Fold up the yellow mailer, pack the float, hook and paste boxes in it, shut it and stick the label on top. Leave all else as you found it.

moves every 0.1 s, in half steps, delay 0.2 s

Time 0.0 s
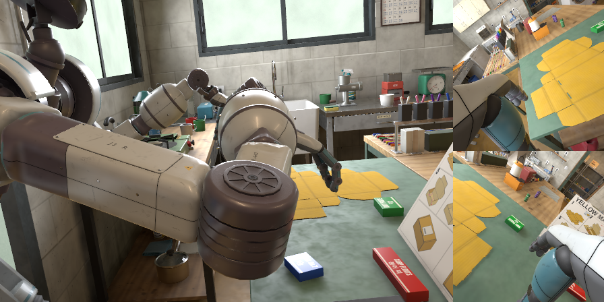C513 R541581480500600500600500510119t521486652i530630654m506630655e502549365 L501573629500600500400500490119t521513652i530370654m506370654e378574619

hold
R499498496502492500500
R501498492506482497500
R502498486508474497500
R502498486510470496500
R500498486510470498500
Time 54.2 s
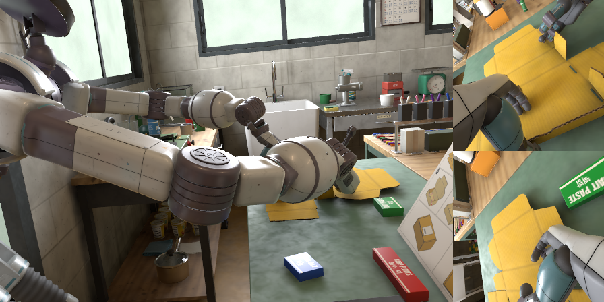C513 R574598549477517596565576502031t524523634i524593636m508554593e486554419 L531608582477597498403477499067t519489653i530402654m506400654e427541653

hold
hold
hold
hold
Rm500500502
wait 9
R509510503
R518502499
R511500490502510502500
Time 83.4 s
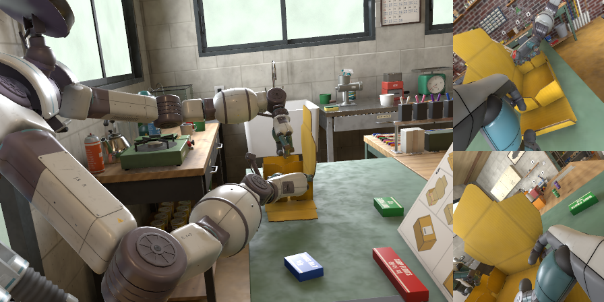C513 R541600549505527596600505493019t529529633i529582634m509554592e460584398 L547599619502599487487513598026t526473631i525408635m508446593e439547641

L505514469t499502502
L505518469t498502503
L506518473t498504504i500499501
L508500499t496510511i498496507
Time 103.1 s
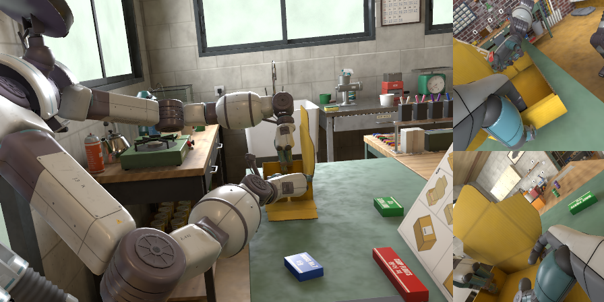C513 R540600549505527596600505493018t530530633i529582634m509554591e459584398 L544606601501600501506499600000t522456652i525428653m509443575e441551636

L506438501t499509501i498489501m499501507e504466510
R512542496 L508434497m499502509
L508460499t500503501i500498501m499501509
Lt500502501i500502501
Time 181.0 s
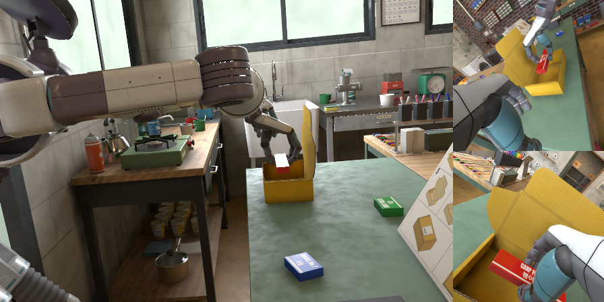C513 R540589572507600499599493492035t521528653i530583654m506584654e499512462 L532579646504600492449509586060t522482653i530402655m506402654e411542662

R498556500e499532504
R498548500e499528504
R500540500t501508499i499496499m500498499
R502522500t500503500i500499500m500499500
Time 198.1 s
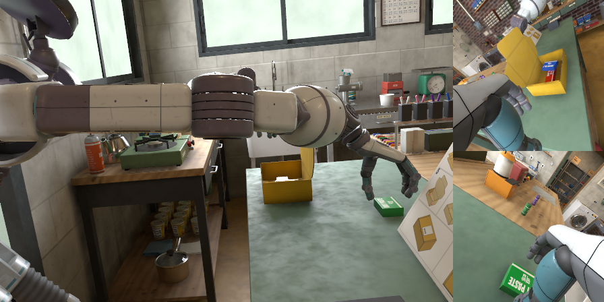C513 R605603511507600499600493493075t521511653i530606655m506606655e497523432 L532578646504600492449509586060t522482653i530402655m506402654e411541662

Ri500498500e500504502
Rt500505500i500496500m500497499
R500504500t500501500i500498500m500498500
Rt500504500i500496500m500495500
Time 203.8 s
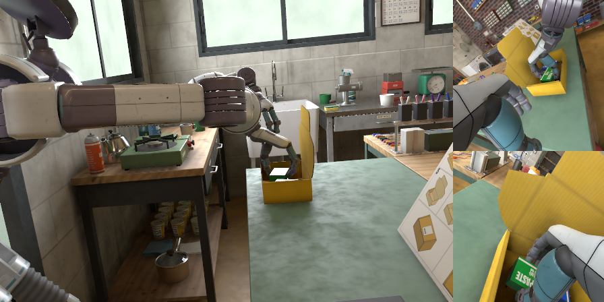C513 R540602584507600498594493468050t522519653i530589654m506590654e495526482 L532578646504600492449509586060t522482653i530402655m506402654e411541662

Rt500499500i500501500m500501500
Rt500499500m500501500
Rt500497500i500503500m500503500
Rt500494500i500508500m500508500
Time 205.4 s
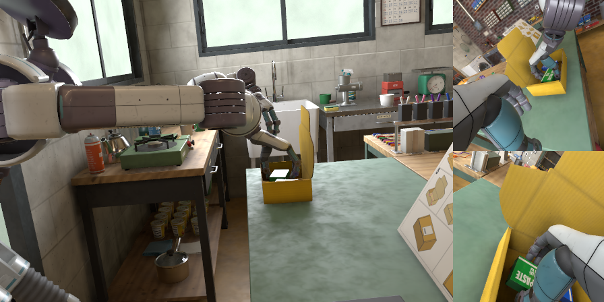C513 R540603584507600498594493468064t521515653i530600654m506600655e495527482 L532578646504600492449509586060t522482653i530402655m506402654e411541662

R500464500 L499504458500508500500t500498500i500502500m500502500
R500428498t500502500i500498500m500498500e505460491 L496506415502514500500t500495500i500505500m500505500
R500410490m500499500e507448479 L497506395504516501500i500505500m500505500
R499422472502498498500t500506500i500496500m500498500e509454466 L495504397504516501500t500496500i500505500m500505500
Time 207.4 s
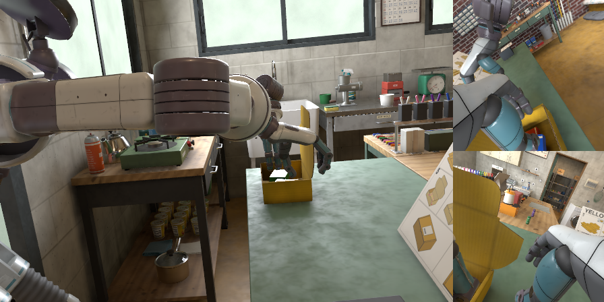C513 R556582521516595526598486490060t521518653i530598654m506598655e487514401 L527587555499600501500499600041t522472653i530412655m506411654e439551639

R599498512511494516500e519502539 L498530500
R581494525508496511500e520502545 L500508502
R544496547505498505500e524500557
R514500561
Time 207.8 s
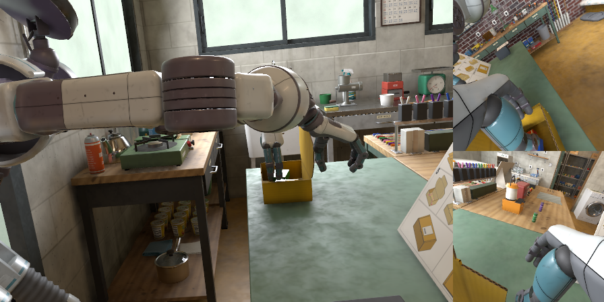C513 R577581523503594533600499493060t521518653i530598654m506598655e490513409 L528592554499600500501500600041t522472653i530412655m506411654e439553638

R500498547
hold
R500500502
hold
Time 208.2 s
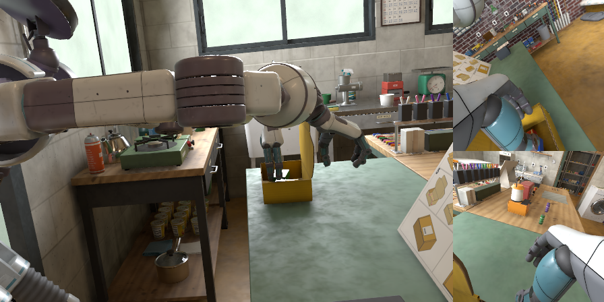C513 R579581532502594534600500494060t521518653i530598654m506598655e493514416 L527592554499600500501500600041t522472653i530412655m506411654e439553638

hold
hold
R498500502
R498500502
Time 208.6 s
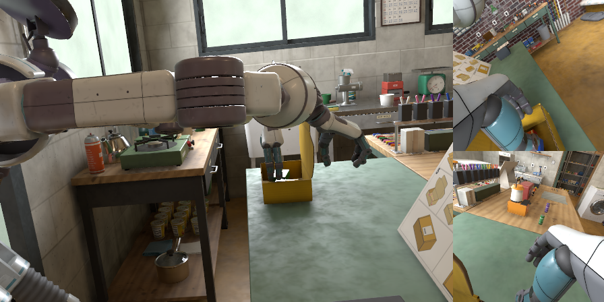C513 R579581532503594534600500493060t521518653i530598654m506598655e493514416 L527592554499600500501500600041t522472653i530412655m506411654e439553638

L502498500
hold
L500500500
hold
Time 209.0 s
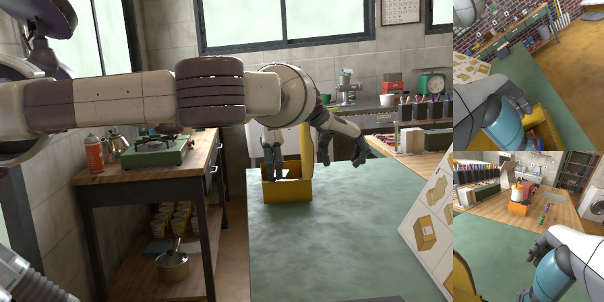C513 R578581532503594534600500493060t521518653i530598654m506598655e493514416 L528592554499600500501500600041t522472653i530412655m506411654e439553638

L500504500
L500508500
L500512500
L500514502
L500514502
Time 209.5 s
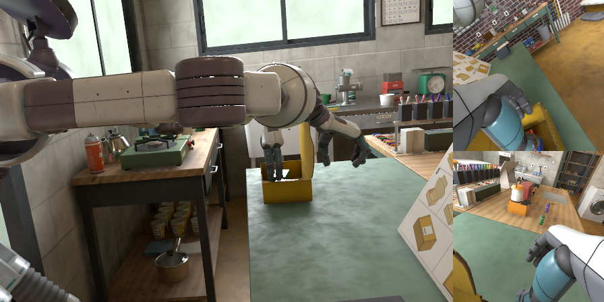C513 R578581532503594534600500493060t521518653i530598654m506598655e493514416 L528594554499600500501500600041t522472653i530412655m506411654e439554638

L500516500
L500518498i500499500m500499501
L500520498
L500520500m500496501
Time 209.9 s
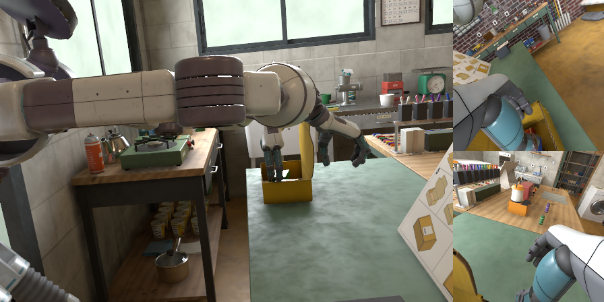C513 R578581532503594534600499494060t521518653i530598654m506598655e493514416 L528595554500600499501501600038t522472653i530414654m506414653e438555638

Li500497501m500495502
Lm500494503
Li500496501
Lm500493503
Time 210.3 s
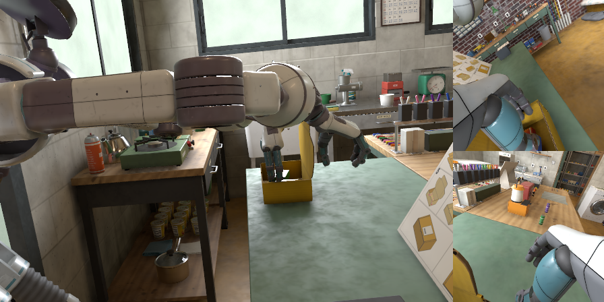C513 R578581532503594534600499493060t521518653i530598654m506598655e493514416 L528595554500600498501502600038t522472653i530413655m506415653e438556638

R502502498 L499508496
R501502494 L500492498m500493502
R501502492 L499480492m499493502
R499500492 L495474485i500501499m500497500
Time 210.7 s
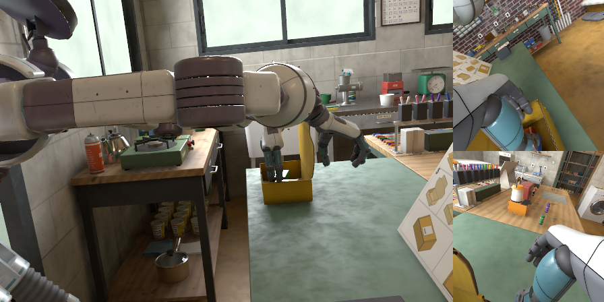C513 R578581532503594534600500493060t521518653i530598654m506598655e493514416 L528595554500600498501502600042t522472653i530410655m506410656e438555638

L495486483i500502499m500503499
L496504488
L499514494m500504499
hold
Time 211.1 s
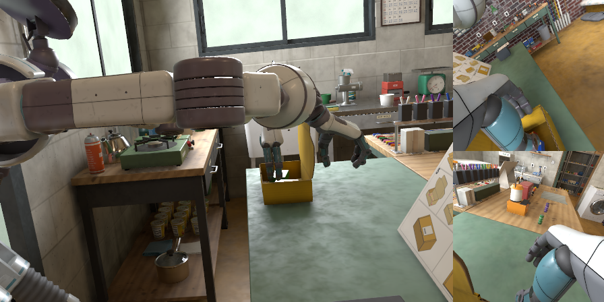C513 R578581531503594534600499493060t521518653i530598654m506598655e492514415 L527592551499600500501500600042t522473653i530411654m506410655e440554637

R500500500
hold
Li500499501
hold
Li500498501
R500500498
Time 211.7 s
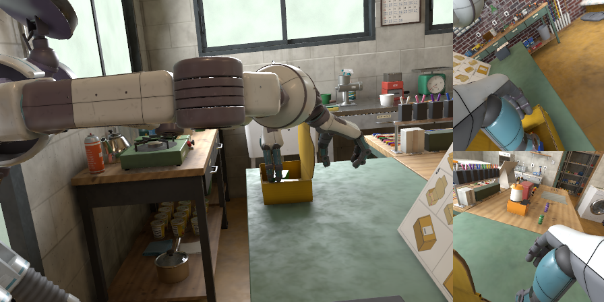C513 R578581531503594534600500493060t521518653i530598654m506598655e492514415 L527593551499600500501500600040t522473653i530413654m506412655e440555637

L500502500i500497500
R502500498
hold
hold
Li500497501
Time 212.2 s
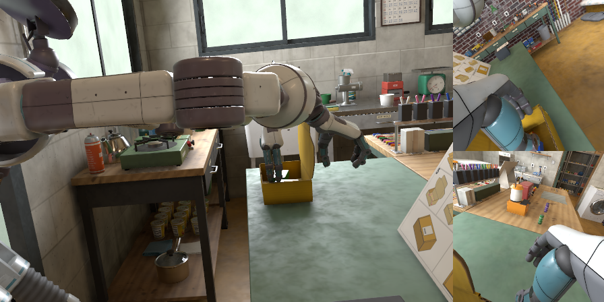C513 R578581531503594534600500493060t521518653i530598654m506598655e492514415 L527593551499600500501500600040t522473653i530413654m506412655e440555637

L500508500
L500514500i501496501
R500502500 L500518500
L500520500
L500522498
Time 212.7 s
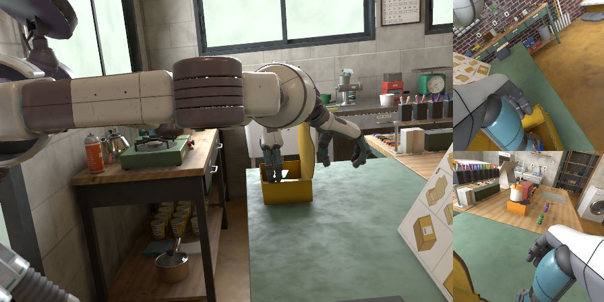C513 R578581531503594534600499493060t521518653i530598654m506598655e492514415 L527593551500600499501501600039t522473653i530414655m506412654e439555637

L500524498i500494500
L500526498i500493501m500498501
L500526500
L500526500i500492501m500497501
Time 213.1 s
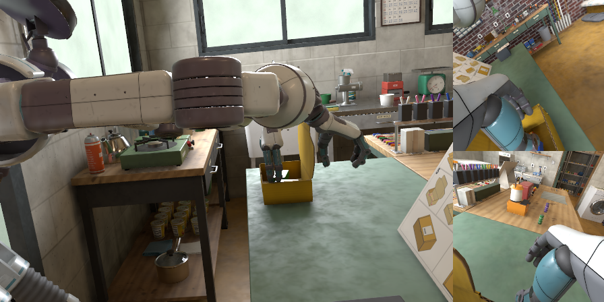C513 R578581531503594534600499494060t521518653i530598654m506598655e492514415 L527594551500600498501502600038t522473653i530415654m506414654e439556637

Li500491502m500496502
hold
Li500491502
R498502500 Li500491502m500496502
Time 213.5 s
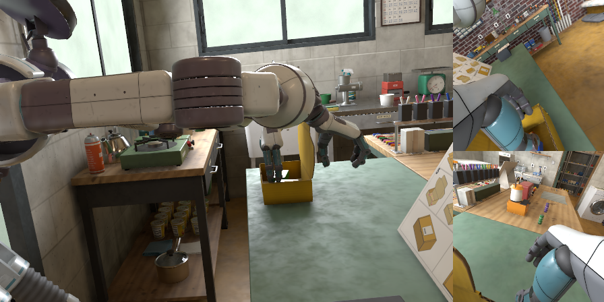C513 R578581531503594534600499494060t521518653i530598654m506598655e492514415 L527594551500600497501503600039t522472653i530414654m506413654e439556637

R474502502 Li500490502
R448502503502498502500e490494473 L500528498m500495502
R435504501506498501500
R436504503512500500500
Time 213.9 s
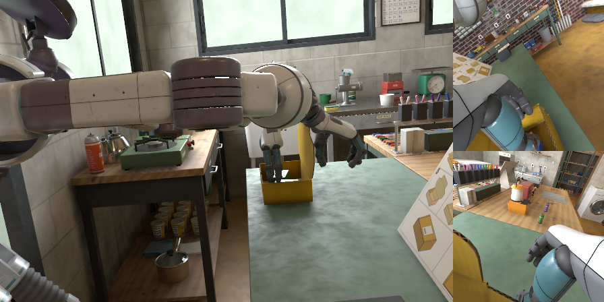C513 R573581531503594534600499494060t521518653i530598654m506598655e492514414 L527594551500600497501503600039t522472653i530413654m506413654e439556637

R445506509514500500500 Li500490501
R456504517516500499500
R468504528516500501500t500496500e497516492
R478504536518500501500t501494500e500516500 Li500489501
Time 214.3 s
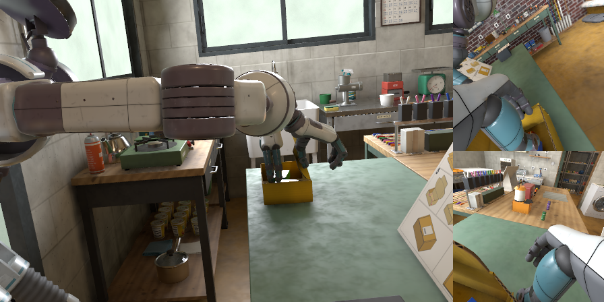C513 R559581533504590544600499494056t520522653i530598654m506598655e488518405 L527594551500600497501503600040t522472653i530413654m506412654e439556637

R489504544520498501500t502492500 Li500489502
R497506545520500501500t502499501i500498500m500498500 Li500488502
R502508538518500501500t502504501i500495500m500495500
R505504530516500499500m500495500
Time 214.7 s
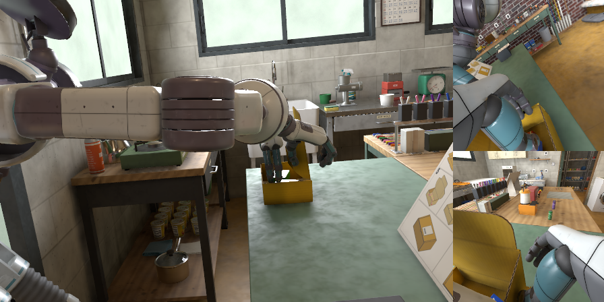C513 R556581542503583555600500494059t519518653i530598655m506598655e489523406 L527594552500600497501503600040t522472653i530413654m506412655e439556637

R506504523514500500500t502503500i500498500m500499500 Lm500496501
R505504519514502500500t502505499i500497499m500499499
R507506517512502498500t502505499e501514504
R507506515510500498500t502505500i500497500m500498500e501512504
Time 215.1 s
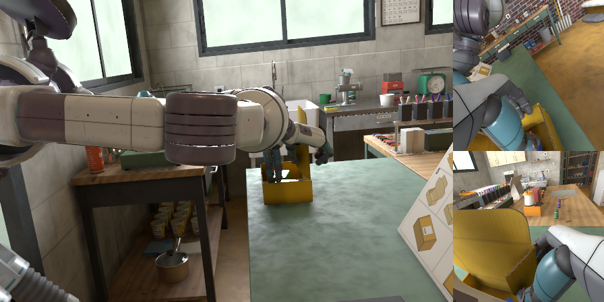C513 R556581547504577564600500494050t520524653i530593654m506594654e489528407 L527594552500600497501503600040t522472653i530412655m506411654e439556637

R508504513510500500500t502504500m500498500
R508506511510500500500i500498500m500498500 Li500488501m500497501
R510506509508500499500t501504500i500497500m500497500
R510504509508502499500
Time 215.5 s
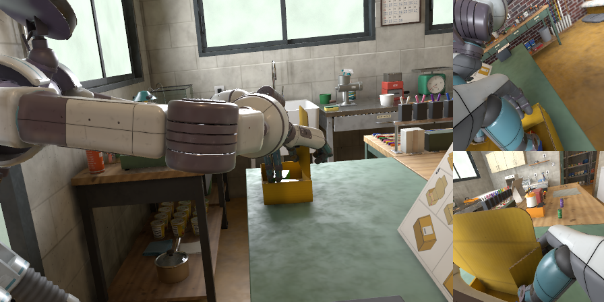C513 R556581551504572569600500494043t521528653i530590654m506591654e488531407 L527594552500600497501503600041t522472653i530412655m506411654e439556637

R508504509508502501500t501505499i500497500m500497500
R505504507508500501500t501506499i500496500m500497500 Li500488502
R507504507508500499500t501506499i500496500m500497500
R507504505506500499500t501506499i500496499m500497499
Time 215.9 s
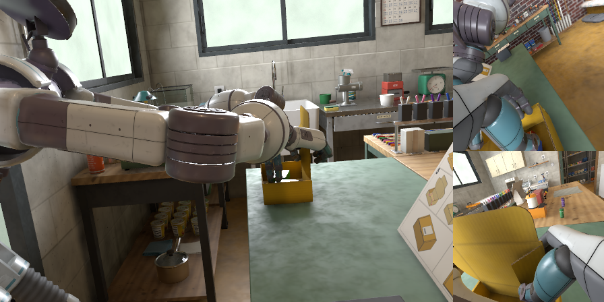C513 R557581553504568573600500494035t521532652i530586654m506588654e488534408 L527594552500600497501503600041t522472653i530412654m506411654e439556637

R507504505506500501500t501507499i500496499m500497500 Lm500498501
R507504505506500501500t501507499i500496499m500497500
R507506503t501507499i500496500m500497500
Rt501507499i500496500m500496500
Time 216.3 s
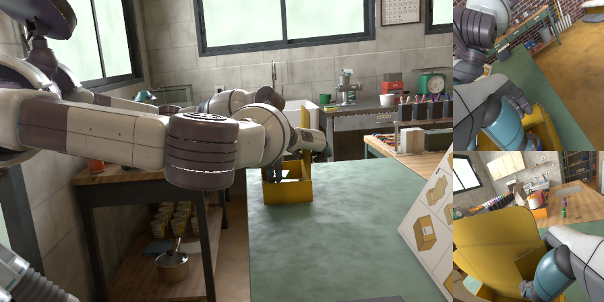C513 R558581554504565576600500494026t521537652i530581653m506584654e488536408 L527594552500600497501503600041t522472653i530412655m506411655e439556637

Rt501507498i500495499m500496499 Lm501499501
Rt501505499i500497499
R502502498498500500500t501505499i500497499m500498499 Li500488501
R499502496496500501500i500498500m500498500 Lm500499501
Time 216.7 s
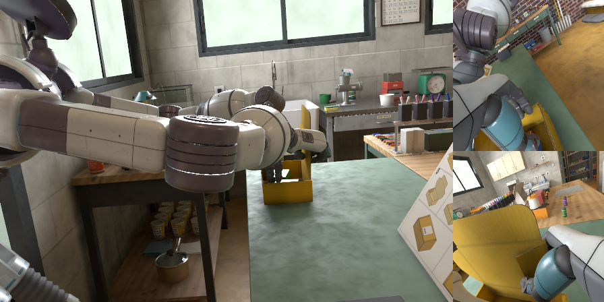C513 R558581554505565576600500494013t521544650i530575652m506579653e488537408 L527594552500600497501503600041t522472653i530412655m506411655e439556637

R499502492494500501500m500498500
R498502490492500501500t500500501i500500501m500499501
R496502488490500502500t500496501i500503501m500502501e504474499 Li500496500m499500499
R492500487488500500500t500489502i500508501m500506501 L500512498i500501500m499501499
